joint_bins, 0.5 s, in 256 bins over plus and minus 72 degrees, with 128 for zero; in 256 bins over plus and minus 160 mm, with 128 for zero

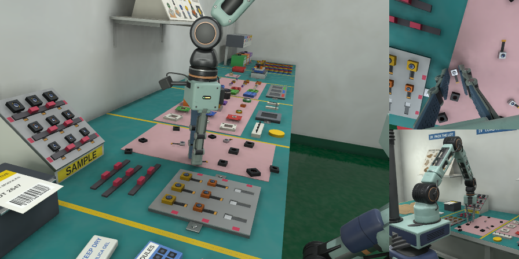R joints -5 39 4 103 -4 37 -21, 520 72 25, 1 1 -100, 53 -85 0, 24. Torso joints 307. Base. Camera 330 708 330, 28 -90 -34, -94 -32 8

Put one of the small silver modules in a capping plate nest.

128 128 128 128 128 128 128 17 128 128 128 128
